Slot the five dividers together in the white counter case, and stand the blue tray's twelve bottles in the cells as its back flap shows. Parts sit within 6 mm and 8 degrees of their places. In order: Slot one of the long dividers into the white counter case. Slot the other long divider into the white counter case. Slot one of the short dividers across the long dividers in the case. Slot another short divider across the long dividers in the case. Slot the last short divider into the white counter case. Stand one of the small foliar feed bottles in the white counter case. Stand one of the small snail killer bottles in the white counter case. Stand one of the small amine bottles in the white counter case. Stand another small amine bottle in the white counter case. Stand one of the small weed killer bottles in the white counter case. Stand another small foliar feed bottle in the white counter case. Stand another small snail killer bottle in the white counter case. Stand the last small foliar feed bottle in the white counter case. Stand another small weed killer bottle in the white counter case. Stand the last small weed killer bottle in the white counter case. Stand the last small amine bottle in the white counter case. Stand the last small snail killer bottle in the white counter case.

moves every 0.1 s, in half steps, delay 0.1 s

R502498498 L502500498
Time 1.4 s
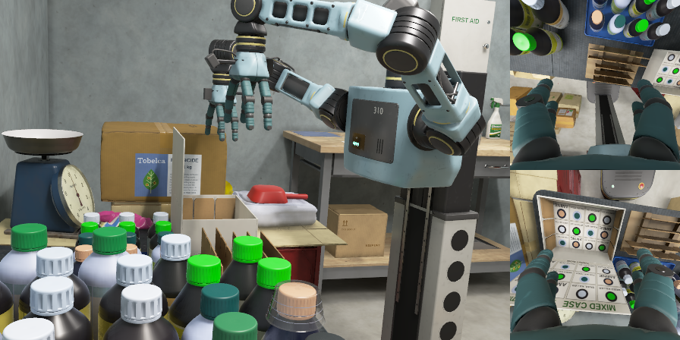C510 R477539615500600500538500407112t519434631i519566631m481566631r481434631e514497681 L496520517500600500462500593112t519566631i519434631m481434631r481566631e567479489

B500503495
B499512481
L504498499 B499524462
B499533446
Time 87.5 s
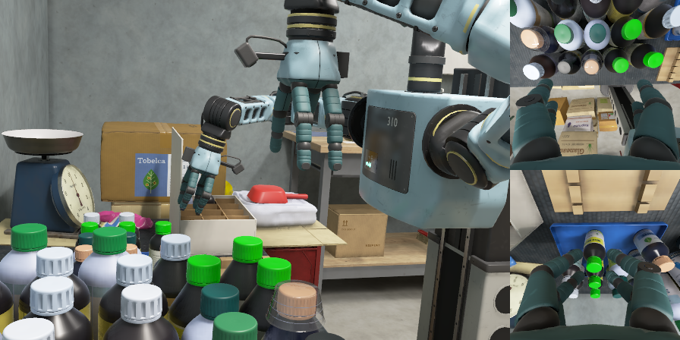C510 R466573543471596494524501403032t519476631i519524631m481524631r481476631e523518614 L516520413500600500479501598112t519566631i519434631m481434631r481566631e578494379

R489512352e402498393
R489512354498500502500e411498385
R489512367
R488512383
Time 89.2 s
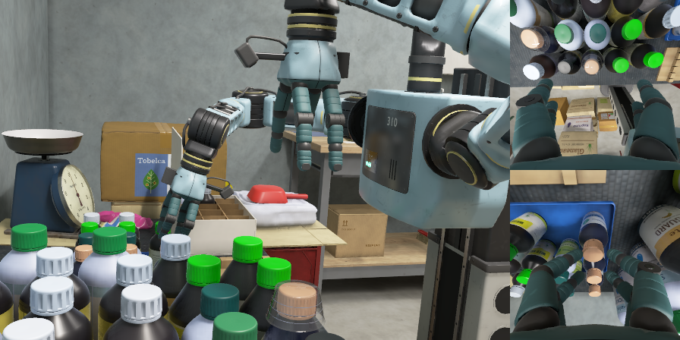C510 R462577503470595493524500403032t519476631i519524631m481524631r481476631e498519581 L516520413500600500479500598112t519566631i519434631m481434631r481566631e579494379

hold
R501500504
hold
hold
R502512502
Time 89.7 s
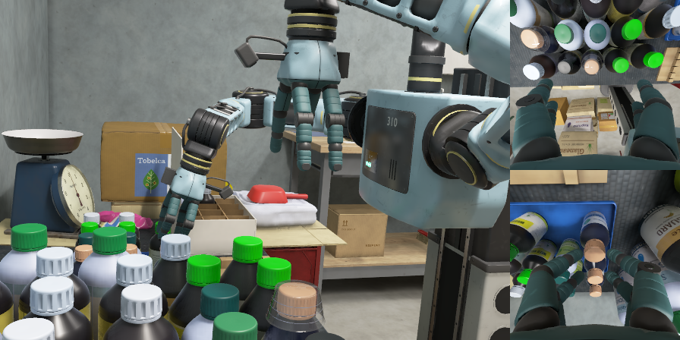C510 R462578504470595493524500403032t519476631i519524631m481524631r481476631e498519582 L516520413500600500479500598112t519566631i519434631m481434631r481566631e579494379

R502526502t500505500i500494500m500494500r500506500
R501542504
R502548502t500505500i500494500m500494500r500506500
R502542502498498502500t500505500i500494500m500494500r500506500
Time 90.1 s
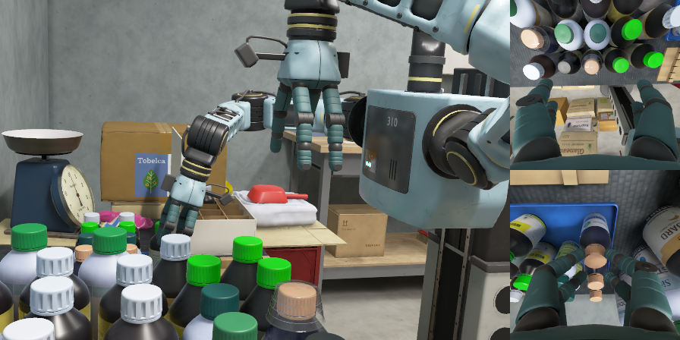C510 R462582504470595493524500403024t519480631i519520631m481520631r481481631e498520582 L516520413500600500479500598112t519566631i519434631m481434631r481566631e579494379

R502530500t500505500i500494500m500494500r500506500
R502518502t500503500i500500499m500499500r500501500
R502510502500500500500t500503498i500493497m500494497r500507497
Rt500507497i500487495m500488495r500513495
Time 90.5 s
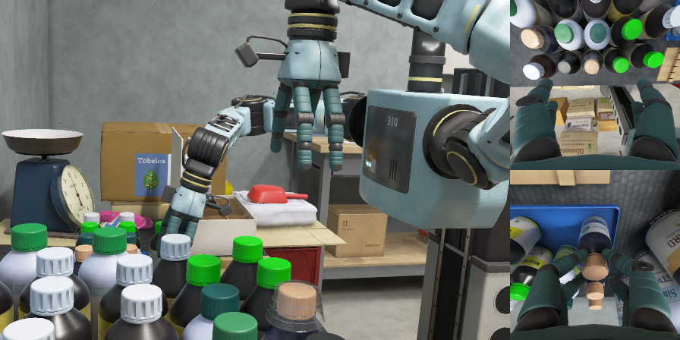C510 R462587504470595492525500403017t519484631i519517631m481517632r481483632e498523582 L516520413500600500479500598112t519566631i519434631m481434631r481566631e579494379

Rt500507497i500486495m500486494r500514494
Rt500505498i500490496m500490496r500510496
hold
hold
R502478502
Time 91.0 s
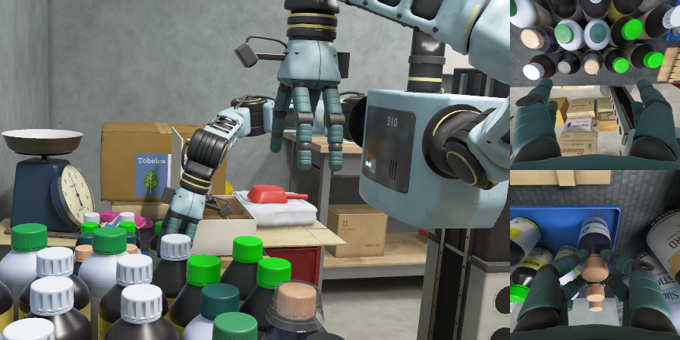C510 R462587504470595492525500403013t519485630i519514630m481514630r481486631e498523582 L516520413500600500479500598112t519566631i519434631m481434631r481566631e579494379

R502456502
R505436509e502468511
R507426519t499506498i500488495m500489496r500512495
R515418547t499507497i500486494m500487495r500514494
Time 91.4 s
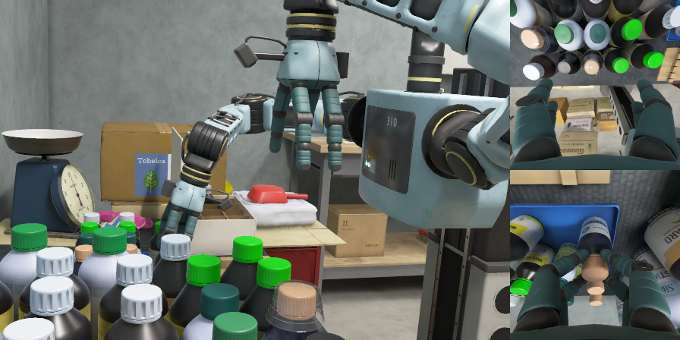C510 R462582504470595492525500403013t519486630i519514630m481514630r481486631e498521582 L516520413501600500479500598112t519566631i519434631m481434631r481566631e579494379

R521414574t499508497
R528418602
R532428620
R536444631
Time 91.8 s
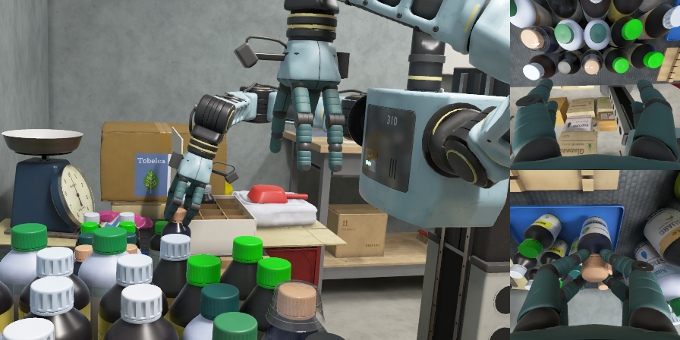C510 R464569514470595492525499403012t519486630i519514630m481513630r481486630e503516592 L516520413501600500479500598112t519566631i519434631m481434631r481566631e579493379

R535456637
R534466641502500498500
R534474643
R534480645
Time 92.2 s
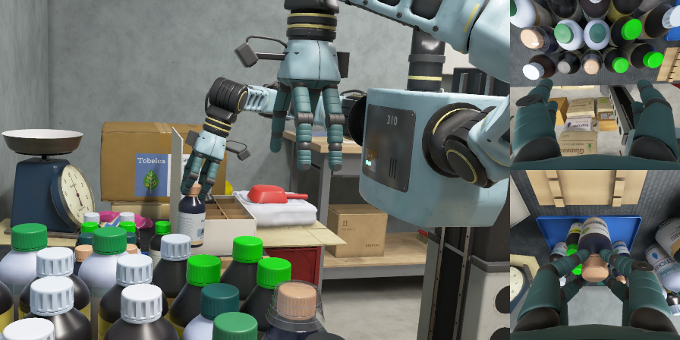C510 R469561536470595491525499403012t519486630i519514630m481513630r481486630e518515610 L516520413500600500479500598112t519566631i519434631m481434631r481566631e579493379

R534486645
R534490645e631522555
R531492647e627524540
R529492646502502498500e622526525
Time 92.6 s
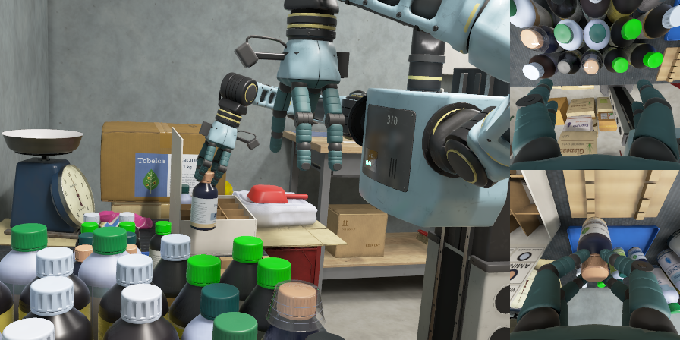C510 R475559559470595492525499403012t519486630i519514630m481513630r481486630e539517622 L516520414501600500479500598112t519566631i519434631m481434631r481566631e579493379

R527494648e615526516
R525496648e602522508
R521498647500500498500e587522502
R521498647
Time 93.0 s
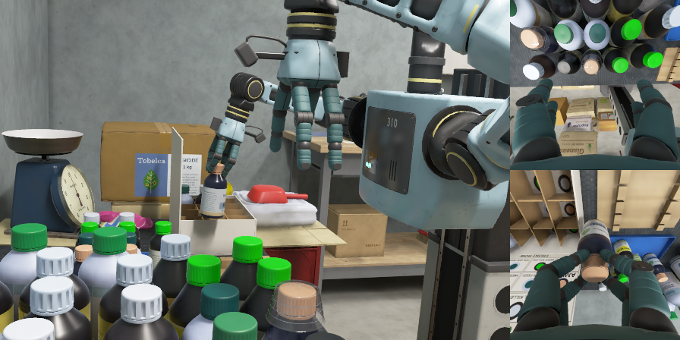C510 R479558583471595492524499403012t519486630i519514630m481512630r481487630e559522626 L516520414500600500479500598112t519566631i519434631m481434631r481566631e578494379

R519498647
R517500648
R515500650
R513500650e519506497
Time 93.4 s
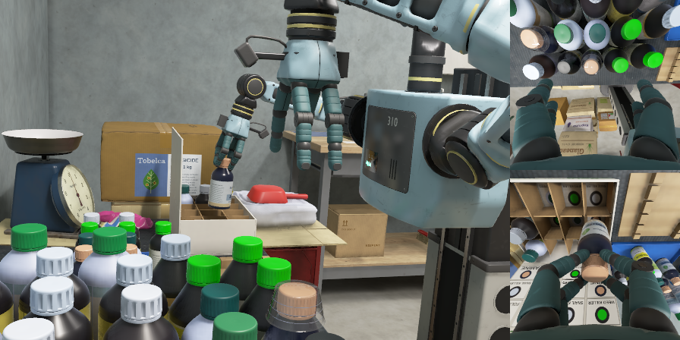C510 R481558607471595491525499403012t519486630i519514630m481512630r481488630e570524626 L516520414500600500479500598112t519566631i519434631m481434631r481566631e578494379

R511500650e506506499
R509502649504502499500e492504501
R507504645
R505504634
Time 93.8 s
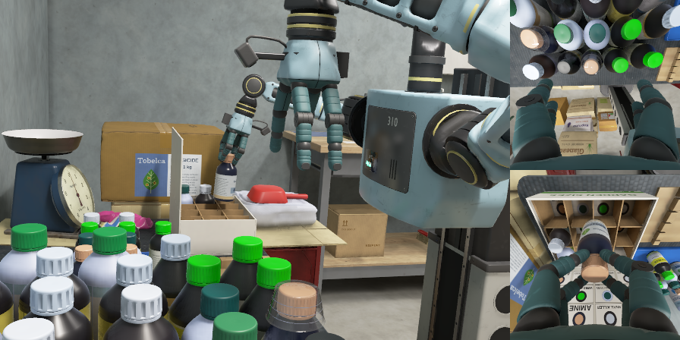C510 R483559631472596491525498403012t519486630i519514630m481512630r481488630e572525626 L516520414500600500479500598112t519566631i519434631m481434631r481566631e578494379

R506504616
R504506588
R505506559
R505504533
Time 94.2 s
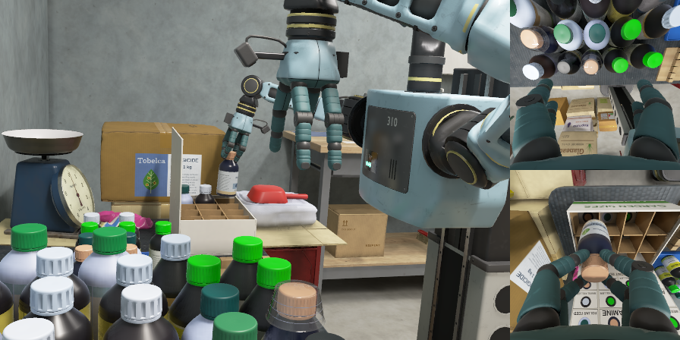C510 R483560651472596492524499403012t519486630i519514630m481512630r481488630e567524626 L516520414500600500479501598112t519566631i519434631m481434631r481566631e578494379

R504500515
hold
hold
hold
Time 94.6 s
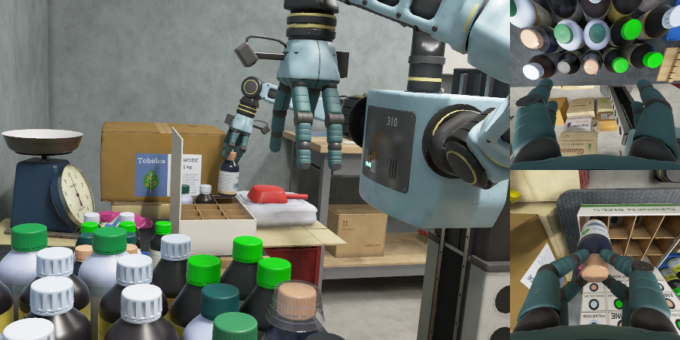C510 R483561656472596493524500403012t519486630i519514630m481512630r481488630e566523626 L516520414500600500479501598112t519566631i519434631m481434631r481566631e578494379

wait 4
R503494496
R503494494
hold
hold
hold
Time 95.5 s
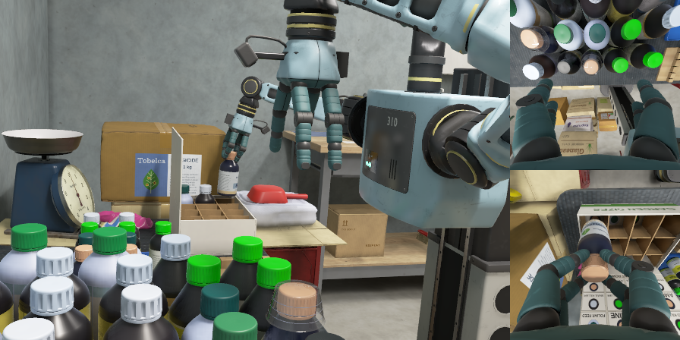C510 R483561655472596493524500403012t519486630i519514630m481512630r481488630e566523626 L516520414500600500479501598112t519566631i519434631m481434631r481566631e578494379

R501500496501500494500
R497504495502498490500
R493510495504498490500
R493516495
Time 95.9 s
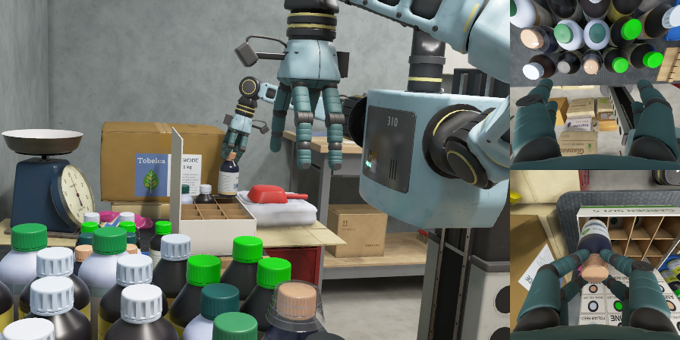C510 R483561655475597493525500403012t519486630i519514630m481512630r481488630e565523626 L516520414500600500479501598112t519566631i519434631m481434631r481566631e578494379

R497526495i500485494m500490496r500511495
R501536496
R502552498
R502568498
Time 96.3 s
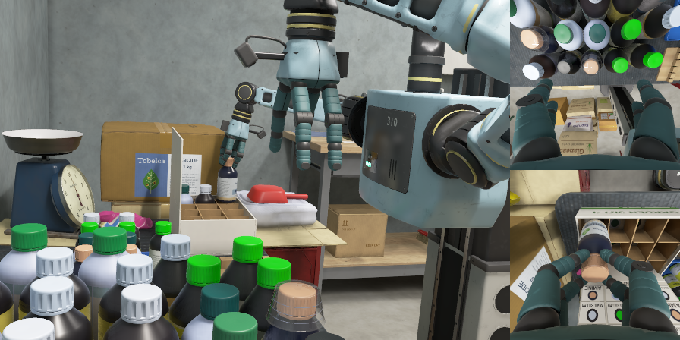C510 R482567654477597494525500403012t519486630i519514630m481512630r481487630e564522626 L516520414500600500479501598112t519566631i519434631m481434631r481566631e578494379

R502580498e500512500
R504584499
R504572499500500500500
R504558499
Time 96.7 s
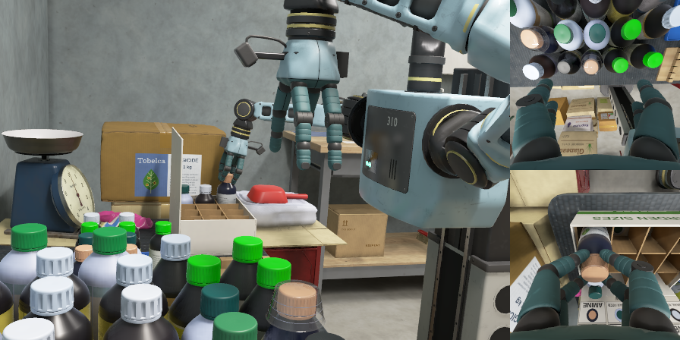C510 R482580654477597494525500403012t519486630i519514630m481512630r481487630e564524626 L516520414500600500479501598112t519566631i519434631m481434631r481566631e578494379

R504536499
R502522498t500506498i500489496m500493497r500509497
R503510496t500502499i500496499m500497499r500503499
Rt500499500i500501500m500501500r500499500
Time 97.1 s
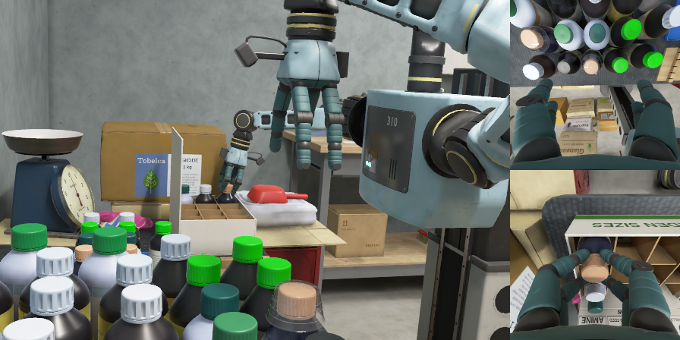C510 R482587655477597494525500403012t519486630i519514630m481512630r481487630e564524626 L516520414500600500479501598112t519566631i519434631m481434631r481566631e578494379

R502500498t500497500i500503500m500503500r500497500
Rt500495500i500505500m500505500r500495500
Rt499491500i500509500m500511500r500490500
Rt499491501i500508500m500512501r500490500
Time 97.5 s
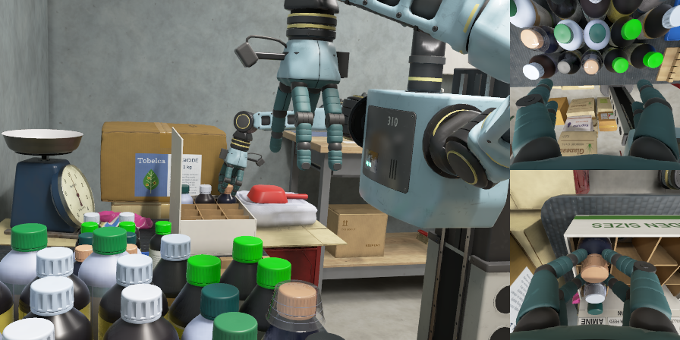C510 R482588654477597494525500403021t519481630i519518630m481516630r481483630e563524626 L516520414500600500479501598112t519566631i519434631m481434631r481566631e578494379

Rt499496501i500505501m500507501r500494501
hold
R502488498
R502468498
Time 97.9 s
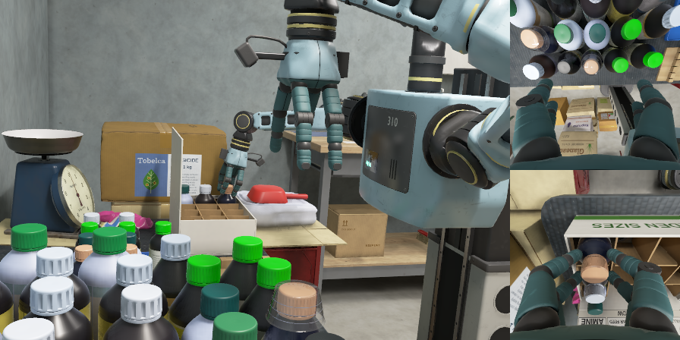C510 R482588654477597494525500403033t518476631i519524631m481525631r481476631e563524626 L516520414500600500479501598112t519566631i519434631m481434631r481566631e578494379

R501450494
R501442484
R496446461
R491456428
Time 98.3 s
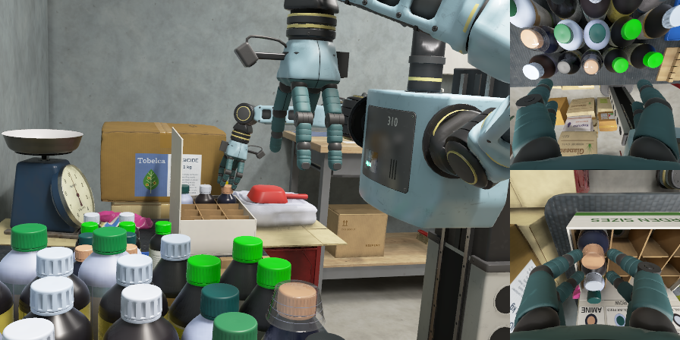C510 R481580653477597494525500403033t518476631i519524631m481525631r481475631e564524626 L516520414500600500479501598112t519566631i519434631m481434631r481566631e578494379

R486468399
R481476376e508504499
R479482365498500502500
R478486361
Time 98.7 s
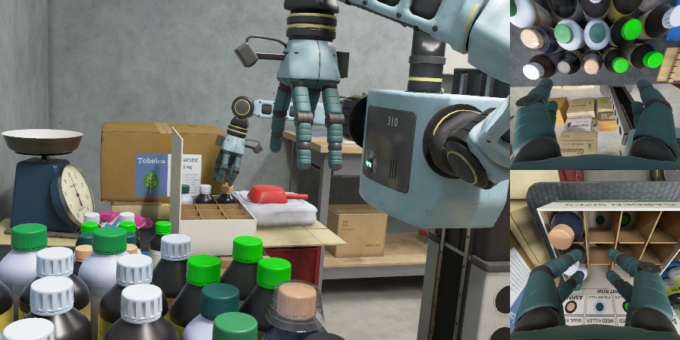C510 R479575637477597495525501403033t518476631i519524631m481525631r481475631e567523626 L516520414501600500479501598112t519566631i519434631m481434631r481566631e578494379

R478490361
R478492359498500502500
R478494359497500504500
R478496359
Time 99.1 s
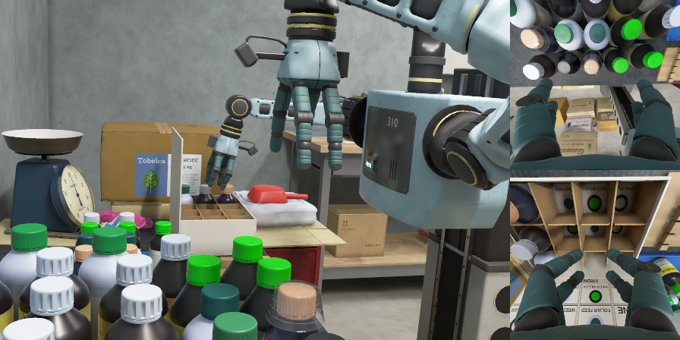C510 R475573615476597495524501403033t518476631i519524631m481525631r481475631e565523626 L516520414500600500479501598112t519566631i519434631m481434631r481566631e578494379

R478496359
R476496358
R476498358497498504500
R474500360
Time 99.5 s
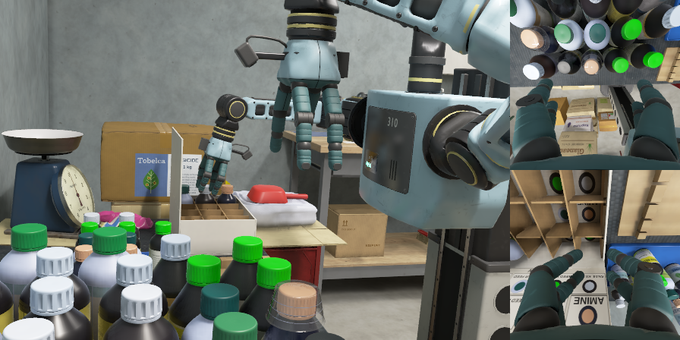C510 R471573592475597494524501403033t518476631i519524631m481525631r481475631e556521626 L516520414500600500479501598112t519566631i519434631m481434631r481566631e578494379

R474500360
R471500362497500504500
R467502363e391488460
R463504364497500504500e388484450 Le500496500
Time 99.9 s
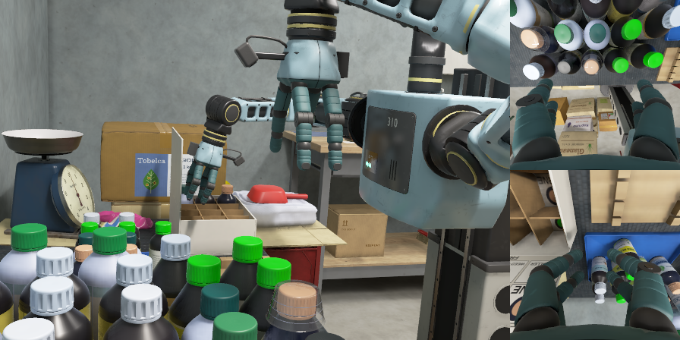C510 R466573569473596494524501403033t518476631i519524631m481525631r481475631e541520623 L516520413500600500479501598112t519566631i519434631m481434631r481566631e578494379

R460506366e388480438
R459506366497498504500e390488428
R456504368e395490419
R456504368497500504500e401494409
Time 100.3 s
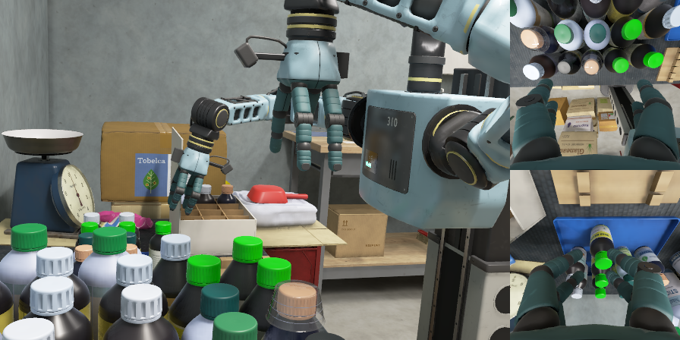C510 R459574547472596493525500403033t518476631i519524631m481525631r481475631e522517614 L516520413500600500479501598112t519566631i519434631m481434631r481566631e578494379

R456504368e408492400
R456504368497500504500
R456504368
R456504368
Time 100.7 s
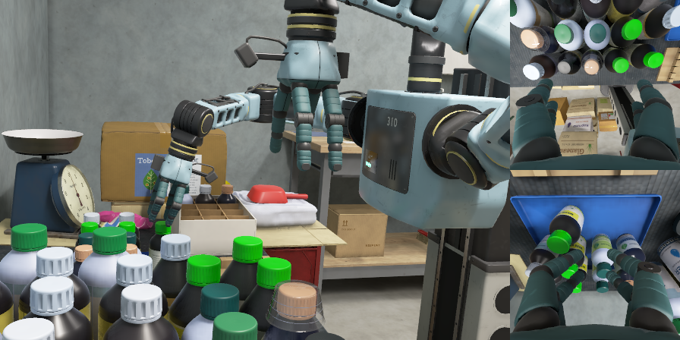C510 R451575525471596493524500403033t518476631i519524631m481525631r481475631e506516598 L516520413500600500479501598112t519566631i519434631m481434631r481566631e579494379

R459506376
R463506391
R471506414
R479506438
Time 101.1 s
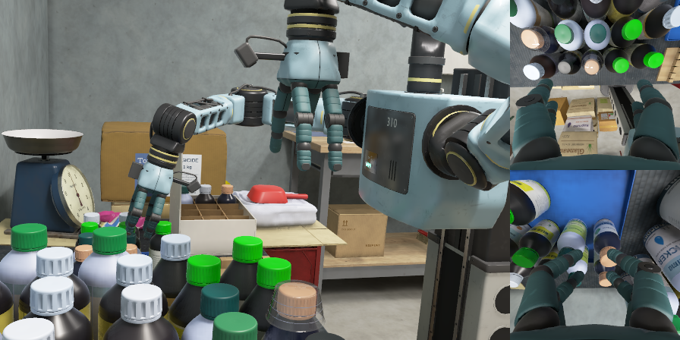C510 R445576505471596492525500403033t518476631i519524631m481525631r481475631e497517579 L516520413500600500479500598112t519566631i519434631m481434631r481566631e579494379

R488504464
R493500483
hold
R500498500500500502500
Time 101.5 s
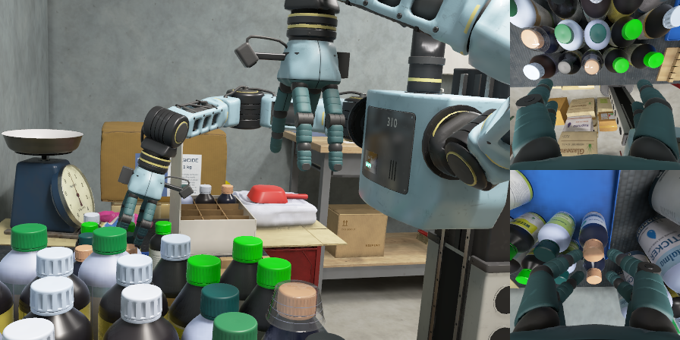C510 R442577498471595492525500403033t518476631i519524631m481525631r481475631e495518570 L516520413500600500479500598112t519566631i519434631m481434631r481566631e579494379

hold
R502500502
hold
hold
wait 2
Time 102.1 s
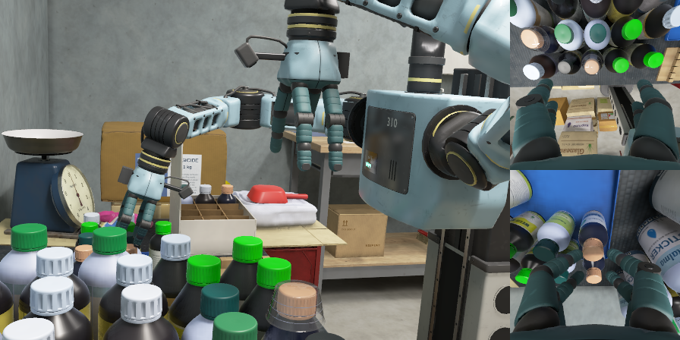C510 R442577498470595492525500403033t518476631i519524631m481525631r481475631e495518570 L516520413500600500479500598112t519566631i519434631m481434631r481566631e579494379

R501500506
hold
hold
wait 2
R501512504e499500496
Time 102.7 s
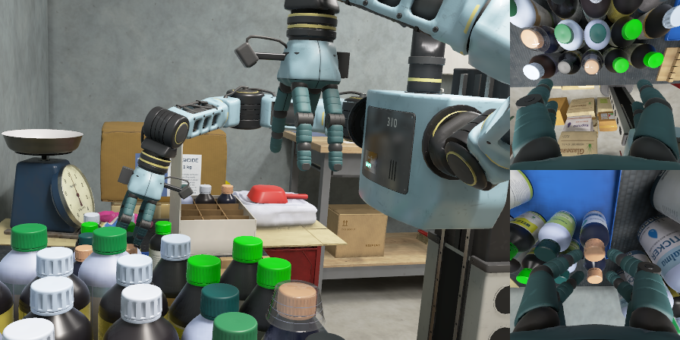C510 R442577499470595492525500403033t518476631i519524631m481525631r481475631e495518571 L516520413500600500479500598112t519566631i519434631m481434631r481566631e579494379

R501526504t500505500i500494500m500495500r500506500e502504502
R501542504
R501548504i500494500m500495500r500506500
R502544502t500504500i500494500m500495500r500506500
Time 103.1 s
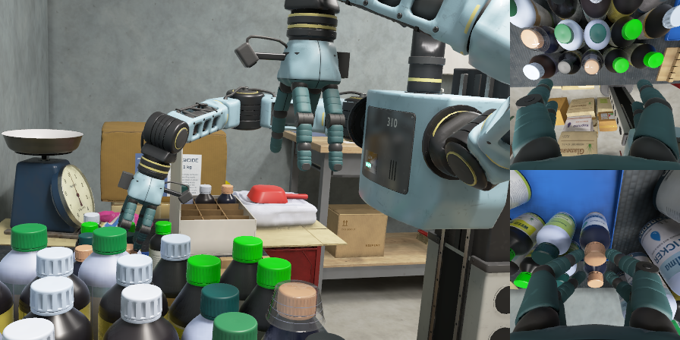C510 R442581499470595492525500403025t518479631i519521632m481521631r481479631e495519571 L516520413500600500479500598112t519566631i519434631m481434631r481566631e579494379

R502532502t500504500i500494500m500495500r500506500
R502518502t500504500i500499500m500495500r500506500
Rt501500500i500497499m500499500r500502499
Rt500503499i500491497m500493498r500508497
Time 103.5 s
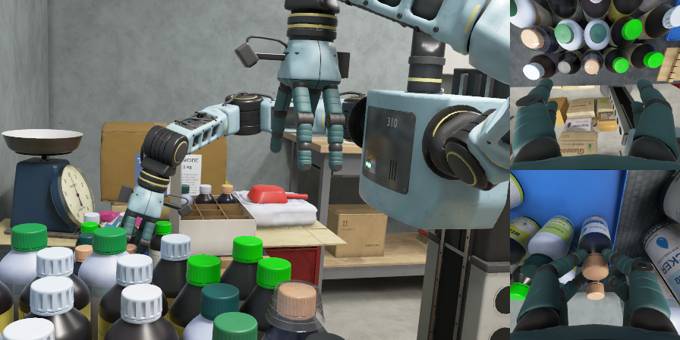C510 R442587499470595492525500403017t518483631i519517632m481517631r481484632e495521570 L516520413500600500479500598112t519566631i519434631m481434631r481566631e579494379

Rt500506498i500487495m500488496r500512495
Rm500489495
Rt500505498m500491496r500512495
hold
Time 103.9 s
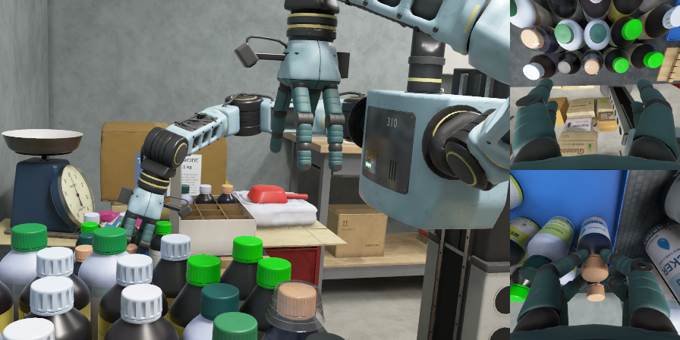C510 R442587499470595492525500403013t519485630i519514631m481515631r481485631e495522570 L516520413500600500479500598112t519566631i519434631m481434631r481566631e579494379

hold
R502480502
R504460503
R507440505500500502500
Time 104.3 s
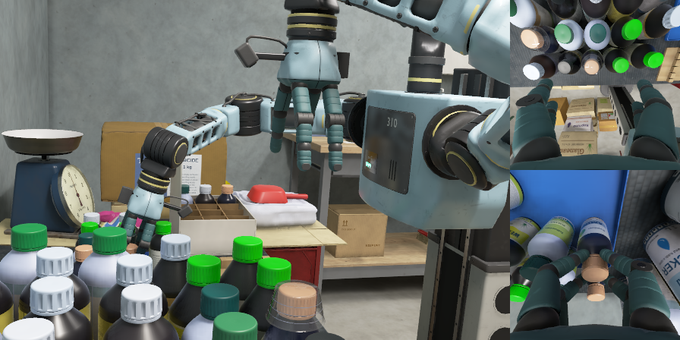C510 R442587499470595492525500403013t519485630i519514631m481515630r481486631e495521570 L516520413500600500479500598112t519566631i519434631m481434631r481566631e579494379

R517434509t500506498i500487495m500489496r500513495
R539428522t500507497i500485494m500487495r500515494
R559426538t500508497i500484493m500486494r500516493e517466557
R576426559e528462579
